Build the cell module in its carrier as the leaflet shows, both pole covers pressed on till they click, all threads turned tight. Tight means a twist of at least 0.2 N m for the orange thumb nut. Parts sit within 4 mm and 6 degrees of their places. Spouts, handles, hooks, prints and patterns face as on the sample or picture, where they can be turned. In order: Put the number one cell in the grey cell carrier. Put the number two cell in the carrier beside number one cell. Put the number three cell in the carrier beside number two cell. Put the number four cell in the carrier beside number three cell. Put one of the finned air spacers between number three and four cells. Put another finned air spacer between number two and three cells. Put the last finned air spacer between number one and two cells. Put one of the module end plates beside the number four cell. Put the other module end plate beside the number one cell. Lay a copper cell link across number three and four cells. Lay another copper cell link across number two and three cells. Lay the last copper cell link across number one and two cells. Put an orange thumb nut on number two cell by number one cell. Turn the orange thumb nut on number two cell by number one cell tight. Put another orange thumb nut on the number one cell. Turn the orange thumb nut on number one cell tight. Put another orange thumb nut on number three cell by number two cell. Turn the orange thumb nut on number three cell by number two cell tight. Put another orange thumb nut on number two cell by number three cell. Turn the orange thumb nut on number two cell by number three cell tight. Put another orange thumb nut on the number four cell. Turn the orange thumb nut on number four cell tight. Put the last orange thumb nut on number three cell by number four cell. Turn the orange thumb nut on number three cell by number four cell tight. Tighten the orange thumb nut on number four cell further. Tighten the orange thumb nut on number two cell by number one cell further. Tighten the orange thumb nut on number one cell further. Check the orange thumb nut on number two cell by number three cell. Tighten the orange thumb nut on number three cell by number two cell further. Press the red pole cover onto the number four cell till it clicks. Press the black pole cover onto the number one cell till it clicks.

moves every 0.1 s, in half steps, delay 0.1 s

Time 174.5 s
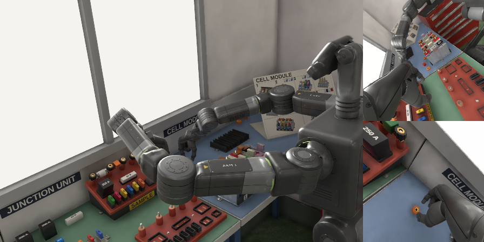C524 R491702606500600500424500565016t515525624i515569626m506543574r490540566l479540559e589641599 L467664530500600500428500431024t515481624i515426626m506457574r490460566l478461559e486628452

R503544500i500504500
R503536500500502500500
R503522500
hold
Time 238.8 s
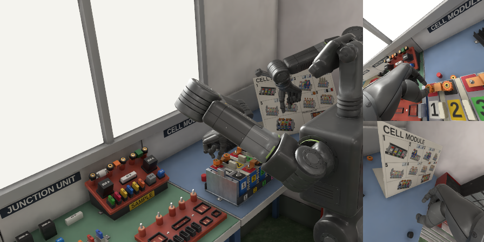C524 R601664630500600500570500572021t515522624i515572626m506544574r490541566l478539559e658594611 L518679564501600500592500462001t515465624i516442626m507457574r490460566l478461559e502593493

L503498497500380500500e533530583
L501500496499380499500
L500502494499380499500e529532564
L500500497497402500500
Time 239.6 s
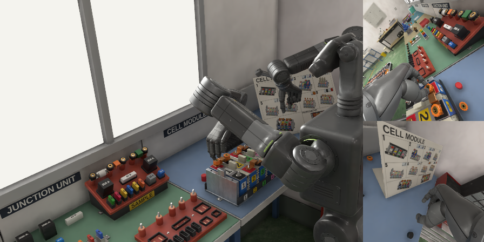C524 R601664630500600500570500572021t515522624i515572626m506544574r490541566l478539559e658594611 L519679564500600500571500571001t515465624i516442626m507457574r490460566l478461559e513600515

hold
hold
L500508500e504500504
L500514497500508500500
L500512497500544500500
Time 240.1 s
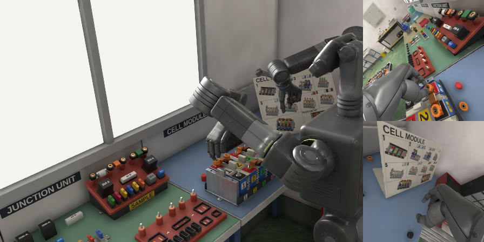C524 R601664630500600500570500572021t515522624i515572626m506544574r490541566l478539559e658594611 L519679564500600500571500570001t515465624i516442626m507457574r490460566l478461559e513600515

L500508497501588499500
L500508497500614497500e457498446
L500508497500620497500i500498500
L500508500501620499500
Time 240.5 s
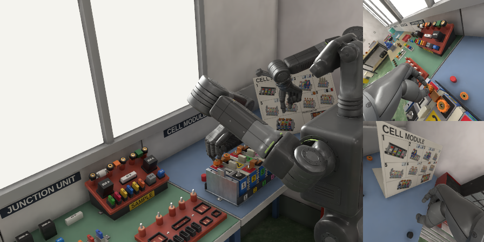C524 R601664629500600500570501572021t515522624i515572626m506544574r490541566l478539559e658594611 L518680564500600500596500529000t515465624i516443625m507457574r490460566l478461559e509598509

L500508500501622499500e450500412
L501506499500622500500e450506404
L501506499500620500500i500498501
L501506499500618500500e455526398
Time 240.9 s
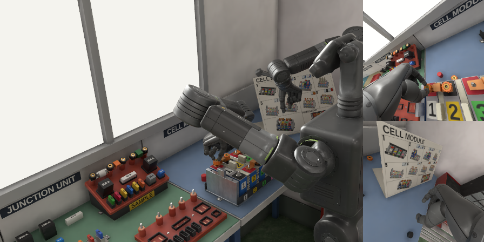C524 R601664629500600500570500572021t515522624i515572626m506544574r490541566l478539559e658594611 L518680564500600500587500450001t515465624i516442625m507456574r490460566l478461559e499598493

L500506497500612500500
L501506496500596500500
L501506496499580499500i499498501e486512453
L501506496499570499500
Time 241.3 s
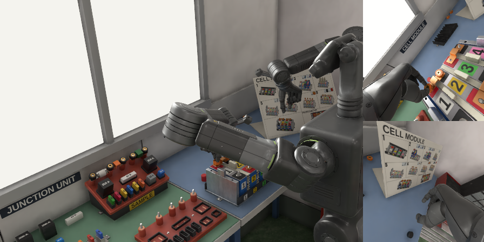C524 R601664629500600500570500572021t515522624i515572626m506544574r490541566l478539559e658594611 L519680564499600500529500404001t515465624i516442625m507456574r490460566l478461559e492603475

L500506497499568499500t500499501
L500506497501566499500t500500501e478556483
L500506497501566499500e471584487
L500506497501566499500e471598493
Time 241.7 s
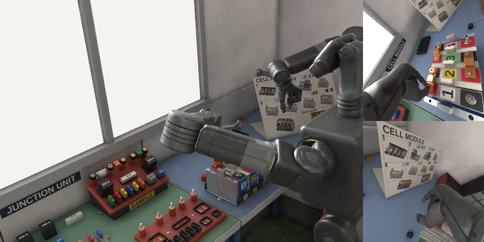C524 R601664629500600500570500572021t515522624i515572626m506544574r490541566l478539559e658594611 L519680564499600500482500402000t515465625i516442626m507456574r490460566l478461559e490607470

Re501502501 L500506497499576499500t499500500e478606512
L501506496499592499500t499501499e485612532
L501506496499604499500
L501506496499612499500
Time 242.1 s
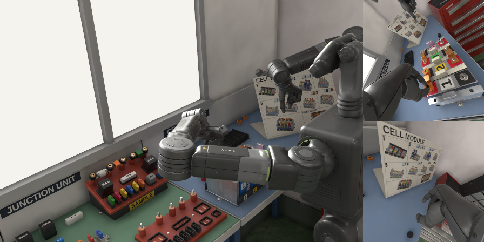C524 R601664629500600500569500572021t515522624i515572626m506544574r490541566l478539559e659595611 L518680564499600500436500423000t516464625i516441626m507456574r490460566l478461559e485627472

L503506497499618501500
L504506496500620500500e528514606
L503506494499622501500e537496606
L500506494497620500500e545488605
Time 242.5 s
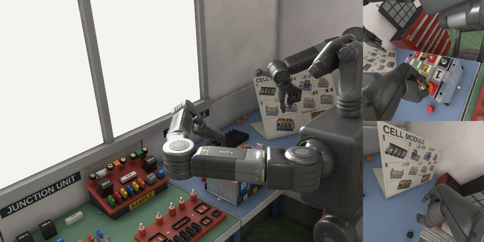C524 R601664630500600500570500572021t515522624i515572626m506544574r490541566l478539559e659595611 L519680565500600501400500491001t515465624i516441626m507456574r490460566l478461559e488634489

L500506494497622500500e549486598
L498506496499622501500e553460588
L498506496500622503500i500499500e554440575
L496504496500620503500i500499500e547448556
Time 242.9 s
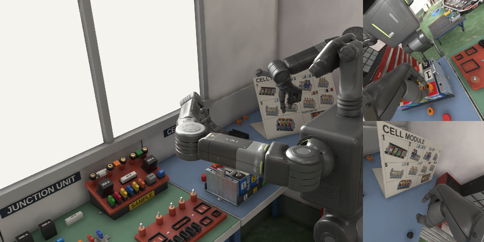C524 R601664630500600500570500572021t515522624i515572626m506544574r490541566l478539559e658595611 L519680564501600501426500567001t515465624i516442626m507456574r490460566l478461559e497630508

L496502496499602501500e536466541
L496494496499560501500
L496488496499506501500i500501500e506486503
L498490496500446500500e489498485
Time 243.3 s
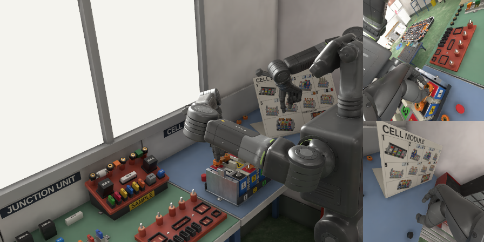C524 R601664630500600500570500572021t515522624i515572626m506544574r490541566l478539559e658594611 L519680564500600500483500599002t515465624i516440626m507456574r490460566l478461559e504621516

L500494497500402500500e476504467
L500498497500382500500
L500496497500380500500
L501498496501382499500
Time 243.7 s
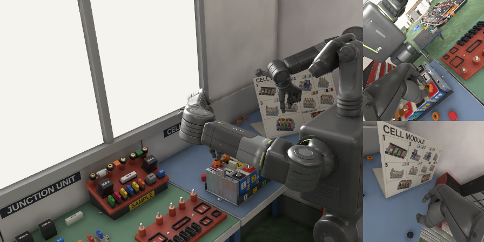C524 R601664630500600500570500572021t515522624i515572626m506544574r490541566l478539559e658594611 L518679564499600500435500576001t515465624i516442626m507456574r490460566l478461559e500622511

L500498497501380499500e453496406
L500498497501380499500
Re499498499 L500496497501382501500e466480397
L501498496501382501500
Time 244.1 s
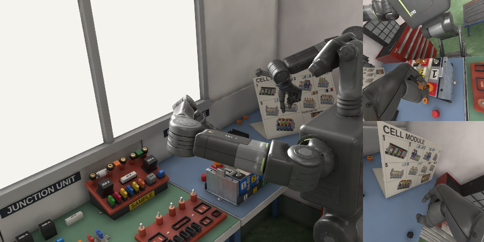C524 R601664630500600500570500572021t515522624i515572626m506544574r490541566l478539559e659594611 L518679564500600500400500503001t515465624i516442626m507456574r490460566l478461559e491622493

L500496497503384500500e486462404
L501496499503390500500
L501498499503400500500e513430447
L504498498501414499500
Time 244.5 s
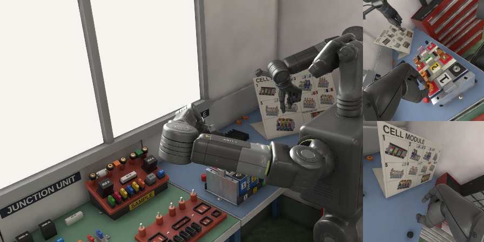C524 R601664629500600500570500572021t515522624i515572626m506544574r490541566l478539559e658594611 L518679564499600499427499431001t515465624i516442626m507456574r490460566l478461559e488615475

L503498500501428499500e537408495
L503498500500434500500
L501496499501438501500
L503496497500446500500e573400539
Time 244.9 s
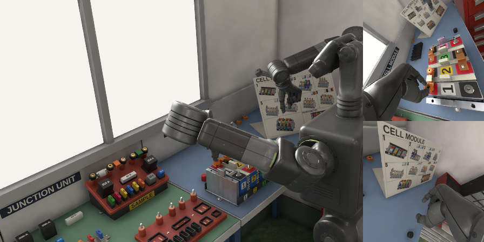C524 R601664629500600500570500572021t515522624i515572626m506544574r490541566l478539559e658594611 L518679564500600500473500404001t515465624i516442626m507456574r490460566l478461559e495597473

L503496497500452500500e545446527
L500498497499454499500e512488511
L499498499501456499500e492512500
L499500499501456499500e479526500
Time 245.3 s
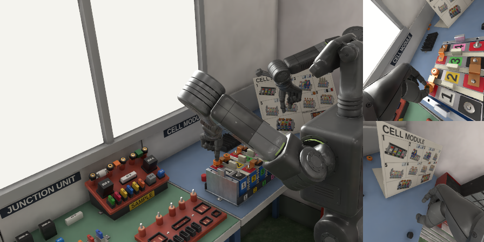C524 R601664630500600500570500572021t515522624i515572626m506544574r490541566l478539559e658594611 L519679564500600499507499400001t515465624i516442626m507456574r490460566l478461559e505584479

L499498499501440501500e469542507
L500498500500412500500e466558529
L500498500500392500500e485550562
L501498499500384500500
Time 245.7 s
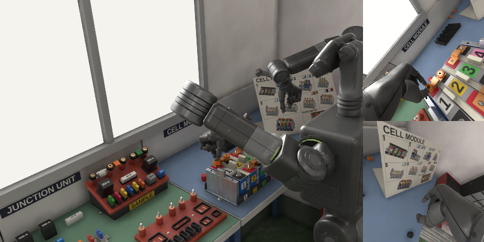C524 R601664629500600500570500572021t515522624i515572626m506544574r490541566l478539559e658594611 L518679564500600500548500412001t515465624i516442626m507456574r490460566l478461559e499592480

L501496499499382501500e545492602
L504500498499380501500
L504498498500380500500
L503500497500380500500e530534581
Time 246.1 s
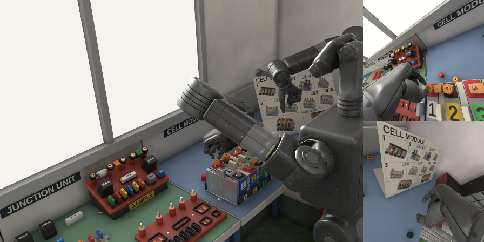C524 R601664630500600500570500572021t515522624i515572626m506544574r490541566l478539559e658594611 L518679564500600500596500474001t515465624i516442626m507456574r490460566l478461559e505593498

L498500496499382499500
L500502494499382499500e530530562
L500498497500406500500
L503496497499450501500
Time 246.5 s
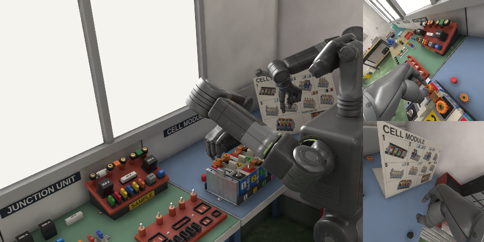C524 R601664630500600500570500572021t515522624i515572626m506544574r490541566l478539559e658594611 L518679564500600500585499553001t515465624i516442626m507456574r490460566l478461559e511600512

L501498496500486500500
hold
hold
L499498499500500500500
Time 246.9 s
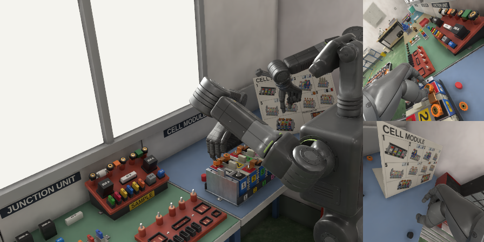C524 R601664630500600500570500572021t515522624i515572626m506544574r490541566l478539559e658594611 L519679564500600500571500571001t515465624i516442626m507456574r490460566l478461559e512601515

hold
L501502499
L500512497
L500514497500524500500
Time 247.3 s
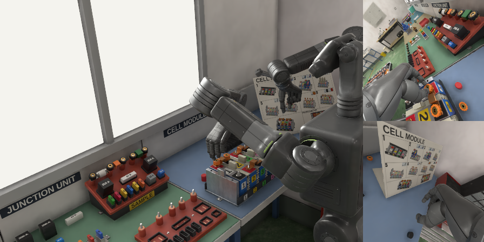C524 R601664630500600500570500572021t515522624i515572626m506544574r490541566l478539559e658594611 L519679564500600500571500571001t515465624i516442626m507456574r490460566l478461559e512601515

L498510496500568500500e490484478
L500510497500604500500e474484457
L500508497499620499500e454498440
L500508500500622497500i500498501e447504428
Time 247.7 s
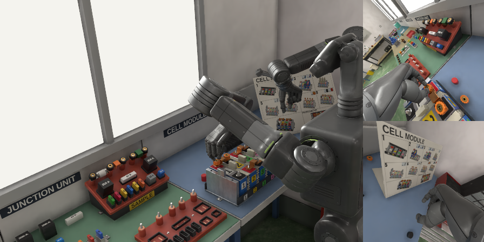C524 R601664629500600500570501572021t515522624i515572626m506544574r490541566l478539559e658594611 L518680564499600500592501539000t515465624i516443625m507456574r490460566l478461559e510599511

L500508500500622497500i500498501e447500415
L501508499500620497500e448508408
L503508497499620499500t500499501i499496501e447518398
L501508496500618500500e452524395
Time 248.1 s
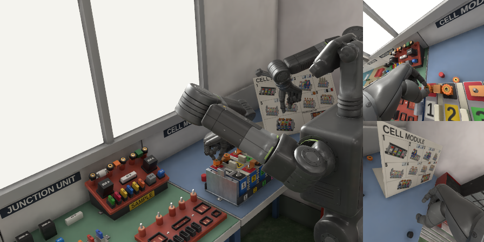C524 R601664629500600500569500572021t515522624i515572626m506544574r490541566l478539559e658594611 L518680564500600500591500459001t515466624i516444625m507456574r490460566l478461559e500598495

L501508496500616500500t500499500i499496501e461526403
L501508496500606500500i499495501e472524421
L500506497499588499500e481518443
L500506497500574497500
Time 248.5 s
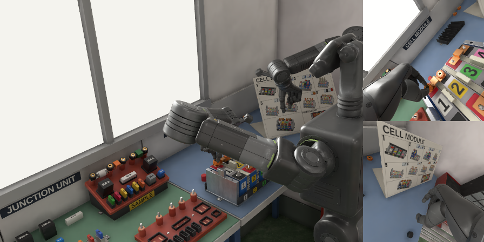C524 R601664629500600500570500572021t515522624i515572626m506544574r490541566l478539559e658594611 L519680564499600500536500407000t515464624i516442626m507456574r490460566l478461559e493602476

L500506497500568497500
L500506497500568500500t500501500i500498501
L501506499500568500500e477562487
L501506499500568500500e471592493
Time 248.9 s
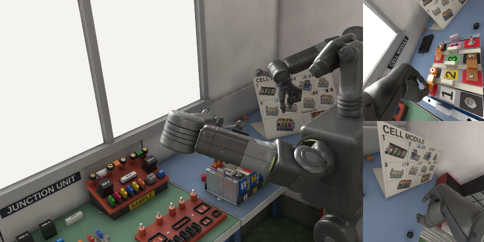C524 R601664629500600500570500572021t515522624i515572626m506544574r490541566l478539559e658594611 L518680564500600500488500401000t515464624i516441626m507456574r490460566l478461559e490606470

L500506497499570499500e472608501
L501506496499582499500e481612521
L501506496499598499500
L503508497499610499500i500498500
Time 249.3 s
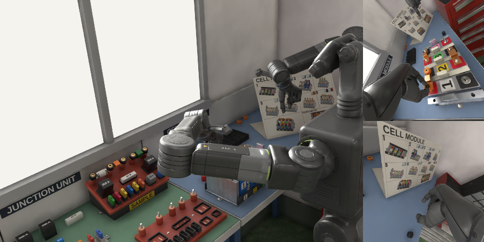C524 R601664629500600500570500572021t515522624i515572626m506544574r490541566l478539559e658594611 L518680564499600500443500418001t515465624i516441626m507456574r490460566l478461559e486625471

L503506497500616500500
L504506496500620500500i500499500
L503506494500620500500e531512606
L503506494497622500500e541492604
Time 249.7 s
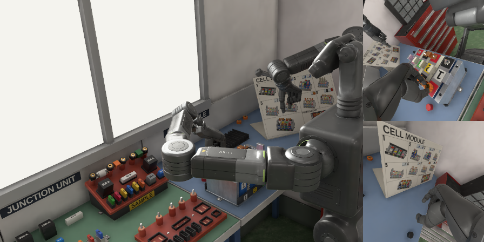C524 R601664630500600500570500572021t515522624i515572626m506544574r490541566l478539559e658594611 L518680565500600501402500481002t515465624i516440626m507456574r490460566l478461559e487634487

L500506494499622501500i500500501
L500506494499620501500e550476594
L498506496499622501500i500501500e555444582
L496506496500620503500i500499500e552436565
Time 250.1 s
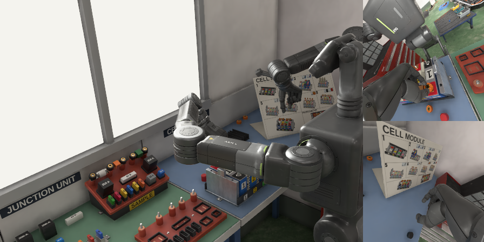C524 R601664630500600500570500572021t515522624i515572626m506544574r490541566l478539559e658594611 L519680564501600501419500559001t515465624i516442626m507456574r490460566l478461559e496632506

L496504496500616503500e542456549
L496498496499582501500
L496490496e513480512
L497490497500474500500e498488493
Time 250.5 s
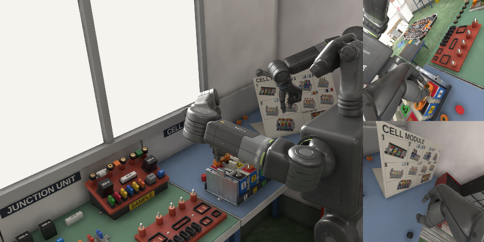C524 R601664630500600500570501572021t515522624i515572626m506544574r490541566l478539559e658594611 L519680564501600500480500598001t515465624i516441626m507456574r490460566l478461559e504622516

L500490497501422501500e483498480
L500496497500390500500i500501500e468510461
L500496497500382500500
L500498497500382500500
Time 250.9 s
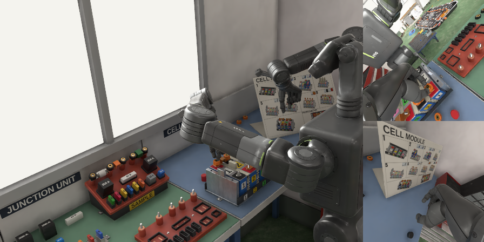C524 R601664630500600500569500572021t515522624i515572626m506544574r490541566l478539559e658594611 L519679564500600500443500582001t515465624i516441626m507456574r490460566l478461559e501621512

L500498497501380499500
L500498497501380499500e454496399
L500498497501380499500
L501496496500382500500e472476397
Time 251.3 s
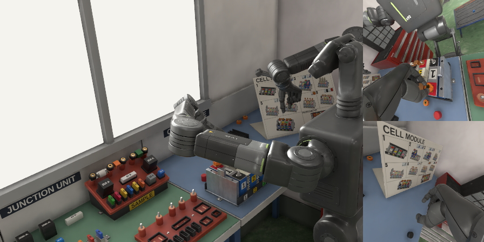C524 R601664630500600500570500572021t515522624i515572626m506544574r490541566l478539559e659594611 L518680564500600500401500514001t515465624i516442626m507456574r490460566l478461559e492623496

L501498496503382500500
L500496497503388500500e494450414
L501498499503394500500
L501498499503406500500
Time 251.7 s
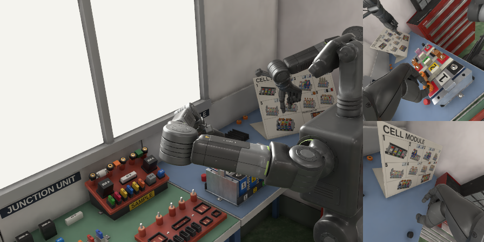C524 R601664629500600500570500572021t515522624i515572626m506544574r490541566l478539559e658594611 L518679564500600499422499438001t515465624i516442626m507456574r490460566l478461559e488616477

L504498498503420500500
L503496500500434500500e541406508
L503496500500440500500
L500496500500442500500e577386543
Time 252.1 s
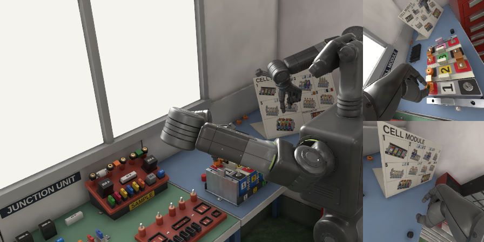C524 R601664629500600500570500572021t515522624i515572626m506544574r490541566l478539559e658594611 L518679564500600500468500405001t515465624i516442626m507456574r490460566l478461559e493601472

L503498497500448500500e566416538
L503498497500454500500e537458522
L501498499500456500500e502498507
L497498500500456500500e482522500
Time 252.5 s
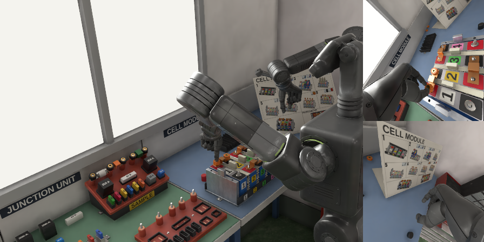C524 R601664630500600500570500572021t515522624i515572626m506544574r490541566l478539559e658594611 L519679564500600500503500400001t515465624i516442626m507456574r490460566l478461559e504584478

L499498499501452499500e473536500
L499500499501430499500e468550514
L501498499500404500500e472558543
L501498499500386500500
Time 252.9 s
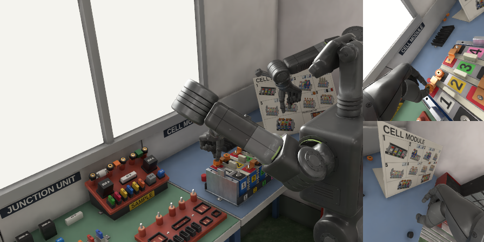C524 R601664629500600500569500572021t515522624i515572626m506544574r490541566l478539559e658594611 L518679564500600500538500407001t515465624i516442626m507456574r490460566l478461559e500590479

L501498499500382500500
L501498499499382501500
L503498497499382501500e553496599
L503498497500380500500e543516590
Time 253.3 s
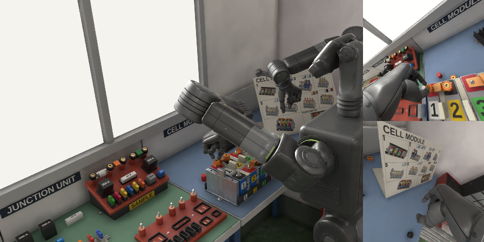C524 R601664630500600500570500572021t515522624i515572626m506544574r490541566l478539559e658594611 L518679564500600500593500462001t515465624i516442626m507456574r490460566l478461559e503594495

L503500497500380500500e527540578
L501500496499380499500e522542565
L500500497499386499500e530526556
L500498497500424500500
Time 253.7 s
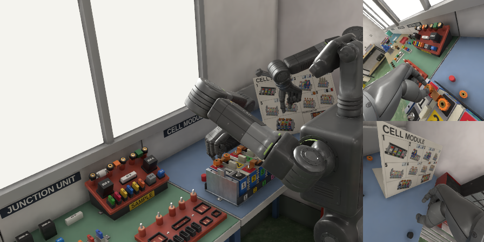C524 R601664630500600500570500572021t515522624i515572626m506544574r490541566l478539559e658594611 L519679564500600500590500543001t515465624i516442626m507456574r490460566l478461559e509600511

L503498497500468500500
hold
L500498497500500500500
hold
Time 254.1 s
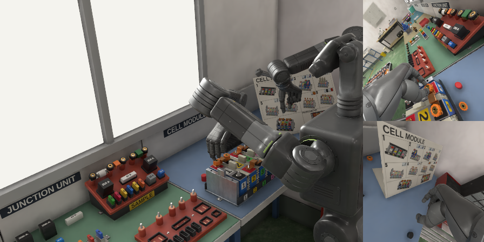C524 R601664630500600500570500572021t515522624i515572626m506544574r490541566l478539559e658594611 L519679564500600500571500571001t515465624i516442626m507456574r490460566l478461559e512601515

hold
L500508497
L498516496500508500500
L498514496500546500500
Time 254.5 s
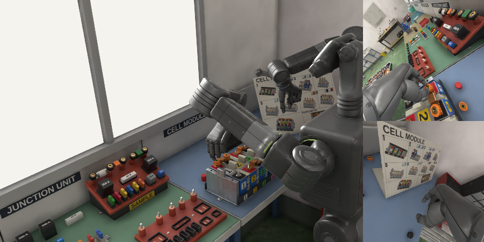C524 R601664630500600500570500572021t515522624i515572626m506544574r490541566l478539559e658594611 L519680564500600500571500571001t515465624i516442626m507456574r490460566l478461559e512601515

L500510497501588499500i500499500e484480467
L500510497500614497500e462492447
L500510497499620499500i500498500e448506435
L500508500499622499500i500497500e445508424
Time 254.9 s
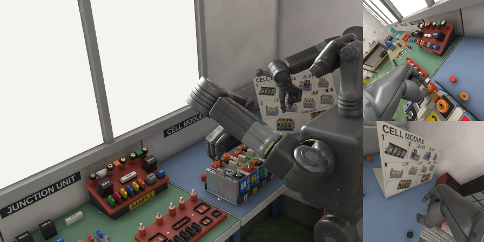C524 R601664629500600500569501572021t515522624i515572626m506544574r490541566l478539559e658594611 L518680564499600500596500529000t515465624i516443625m507456574r490460566l478461559e509599509

L500508500500622497500t500499500e449504411
L501508499500620497500i499496501e449506401
L501506496501620499500e451518394
L501506496500616500500
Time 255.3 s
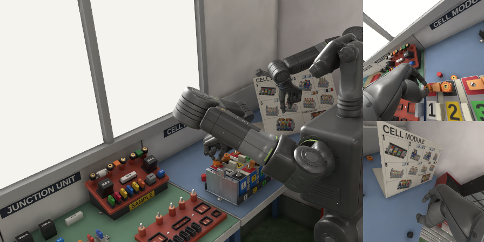C524 R601664629500600500570501572021t515522624i515572626m506544574r490541566l478539559e658594611 L518681564500600499586499450001t515465624i516442625m507456574r490460566l478461559e498600492

L498506496500612500500i500498501e467528411
L498506496500598500500
L498506496501582499500
L500506497500572500500
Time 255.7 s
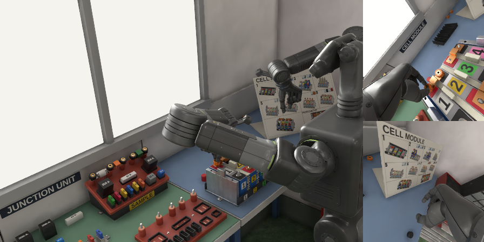C524 R601664629500600500570500572021t515522624i515572626m506544574r490541566l478539559e658594611 L519681564500600499529499404000t516464624i516441625m507456574r490460566l478461559e492604475

L500506497500570500500t499500500i500499501
L500506497500568500500t498500500e481550485
L500506497500568500500e474580490
L500506497499568499500e473600497
